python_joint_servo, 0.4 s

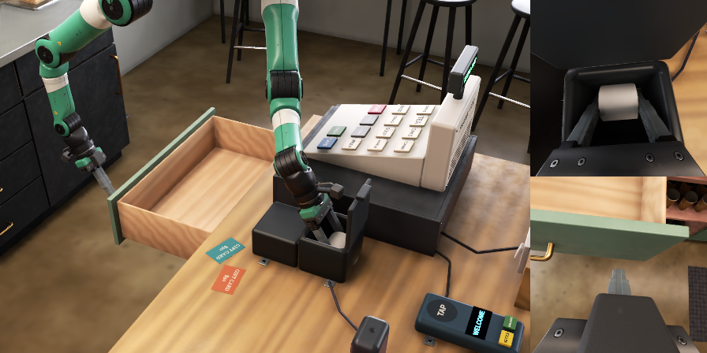R joints -40 -62 66 0 25 0, -115 -296 90, 37 31 -87, 65 -76 0, 0. L joints -21 42 40 150 68 69, 522 117 235, 41 34 -85, 64 -77 0, 57. Torso joints 426. Base. Camera 1508 -505 1270, -74 33 -58, 41 91 -1
right.servo_j([-0.701, -1.081, 1.155, -0.002, 0.433, -0.001])
right.gripper.move(0.000)
left.servo_j([-0.370, 0.728, 0.700, 2.617, 1.184, 1.202])
left.gripper.move(0.057)
torso.move(0.426)
base.move(0.000, 0.000, 0.000)

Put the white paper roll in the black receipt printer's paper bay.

right.servo_j([-0.701, -1.083, 1.159, -0.002, 0.432, -0.001])
left.servo_j([-0.365, 0.739, 0.664, 2.613, 1.161, 1.210])
left.gripper.move(0.072)
